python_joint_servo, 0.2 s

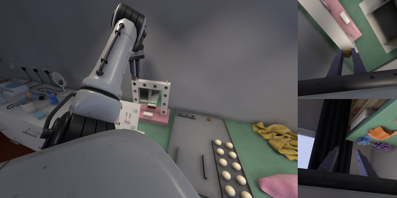R joints 103 56 -113 133 -151 93 -72, 527 -310 234, 78 -38 -50, 44 90 0, 56. L joints 140 36 113 49 25 84 -144, 308 724 308, 0 1 -100, -95 -32 0, 26. Torso joints 398. Base. Head 65 33. Camera 108 81 567, 35 76 -55, 91 -42 0
right.servo_j([1.804, 0.981, -1.980, 2.319, -2.636, 1.618, -1.263])
right.gripper.move(0.056)
left.servo_j([2.440, 0.630, 1.967, 0.863, 0.436, 1.462, -2.512])
left.gripper.move(0.026)
torso.move(0.398)
base.move(0.000, 0.000, 0.000)
head.move(1.135, 0.577)

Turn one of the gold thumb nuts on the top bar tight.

right.servo_j([1.804, 0.982, -1.981, 2.320, -2.637, 1.617, -1.263])
left.servo_j([2.442, 0.630, 1.965, 0.859, 0.435, 1.467, -2.517])
left.gripper.move(0.000)
head.move(1.133, 0.577)
